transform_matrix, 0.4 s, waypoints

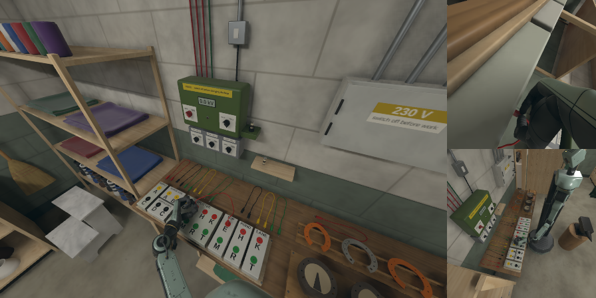R 427 -420 88, -41 -90 -17, 91 -42 1, 0, tips 21 44 129, 25 66 131, 8 52 82, -13 49 73. Base. Head -62 38. Camera 70 -76 838, 37 -70 -62, -88 -47 0
matrix: 0.080 0.909 -0.409 0.427 0.156 -0.417 -0.896 -0.420 -0.985 0.008 -0.175 0.088; gripper: 0.000; thumb: 0.021 0.044 0.129; index: 0.025 0.066 0.131; middle: 0.008 0.052 0.082; ring: -0.013 0.049 0.073
base: 0.000 0.000 0.000
head: -1.083 0.664

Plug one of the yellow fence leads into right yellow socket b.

matrix: 0.078 0.908 -0.411 0.428 0.155 -0.418 -0.895 -0.416 -0.985 0.006 -0.173 0.095; gripper: 0.015; thumb: 0.022 0.032 0.129; index: 0.023 0.079 0.131; middle: 0.008 0.052 0.089; ring: -0.013 0.048 0.079
